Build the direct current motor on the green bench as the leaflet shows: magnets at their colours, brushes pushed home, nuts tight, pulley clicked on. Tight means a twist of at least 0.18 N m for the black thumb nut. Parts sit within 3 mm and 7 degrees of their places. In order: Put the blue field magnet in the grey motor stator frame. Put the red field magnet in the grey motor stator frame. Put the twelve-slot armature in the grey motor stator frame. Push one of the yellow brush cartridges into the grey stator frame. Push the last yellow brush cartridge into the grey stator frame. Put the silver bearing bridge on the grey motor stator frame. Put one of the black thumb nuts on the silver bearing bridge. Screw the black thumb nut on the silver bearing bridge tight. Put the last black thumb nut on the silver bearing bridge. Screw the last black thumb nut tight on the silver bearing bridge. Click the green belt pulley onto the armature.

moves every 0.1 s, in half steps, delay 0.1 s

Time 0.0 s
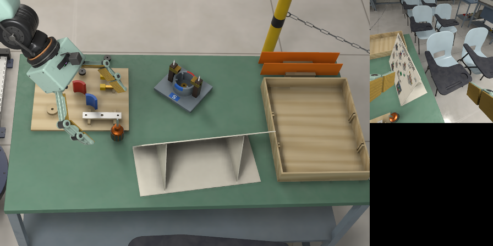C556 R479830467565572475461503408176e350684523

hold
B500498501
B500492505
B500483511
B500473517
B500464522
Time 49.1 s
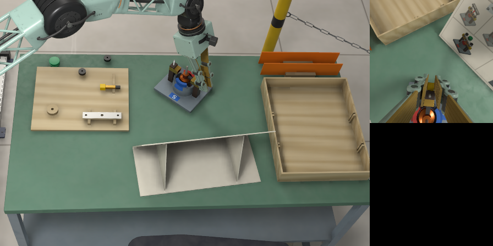C556 R558908561530593478440500420017e443783519

R497502501500500500519
hold
hold
hold
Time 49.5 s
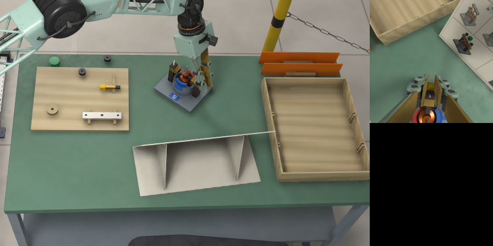C556 R558908561530593478440500420017e443783519

hold
hold
R499500502
hold
R500488500
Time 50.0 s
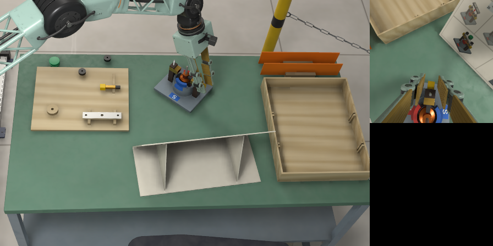C556 R557908562530593478441500420036e442783519

R497472501
R492444504499502496500
R485420506495502490500
R470406507490502484500
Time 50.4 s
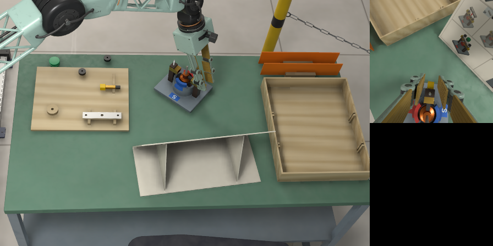C556 R557905562530593478440500420036e441779519

R451406507485502480500
R430418507482502479500
R411434507477500480500
R398454504473496479500
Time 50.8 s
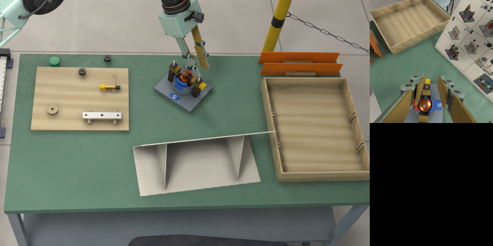C556 R548885563542586471440503420036e429762521

R389474504471494478500
R386490502474490477500
R387502503476488477500
R387512503478484478500
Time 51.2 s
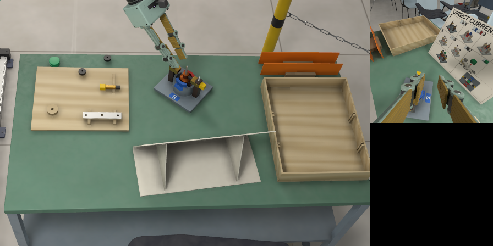C556 R527878564558572462445500416036e411748528

R387520503479480480500
R388526501483478482500
R391530500487474483500
R392536500492472487500
